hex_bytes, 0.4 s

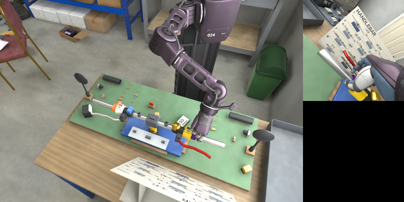R 154 713 351, -12 99 5, -39 0 -92, 12, tips 18 22 104, 14 57 105, 6 38 52, -9 35 47, -19 35 42. Base. Camera 1725, -4 80 59, 100 5 0

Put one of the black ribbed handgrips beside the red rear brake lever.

8FB68773A80682C800CCD7CA7EB8007F78128008007E38528047F083B8097E6842800800800
